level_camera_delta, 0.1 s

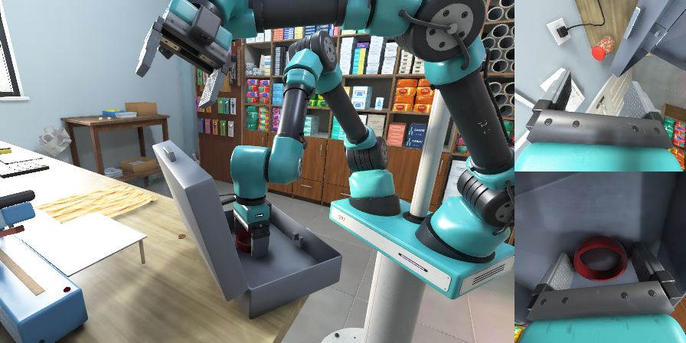R -11 351 560, 0 100 -1, -42 1 91, 94. L -111 -6 395, -23 83 -50, 78 47 42, 85. Camera 370, 0 30 95, 100 -2 0

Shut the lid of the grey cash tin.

R500498500500500500500 L500500500
